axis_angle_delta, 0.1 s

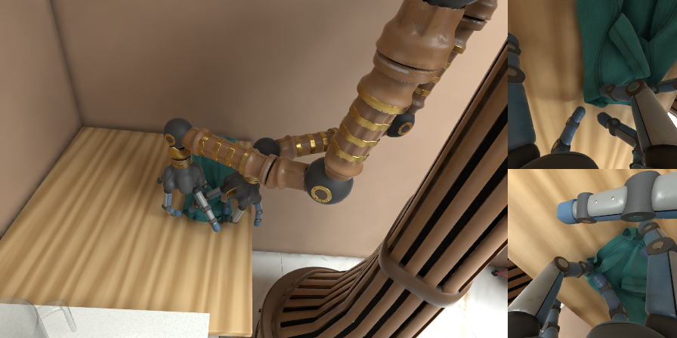R 433 229 15, 24 25 -94, 73 -68 0, 3, tips 0 -12 175, 115 0 177, 1 11 173, -116 0 177. L 538 305 38, -6 -3 -100, -9 -100 4, 48, tips 0 34 179, 146 0 157, 0 -34 179, -146 0 157. Camera -21 806 827, 42 -65 -63, -78 -62 12

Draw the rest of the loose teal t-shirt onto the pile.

right position: 0.0 -0.1 -0.3; rotation: -0.98 0.19 -0.08 0.2; gripper: 0.0; thumb: 0.0 0.4 -0.2; index: 0.0 0.0 0.0; middle: -0.1 -0.7 -0.3; ring: 0.0 0.0 0.0
left position: -0.2 -0.2 -0.8; rotation: -0.79 -0.58 -0.21 0.1; gripper: 4.8; thumb: 0.0 0.0 0.0; index: 0.0 0.0 0.0; middle: 0.0 0.0 0.0; ring: 0.0 0.0 0.1
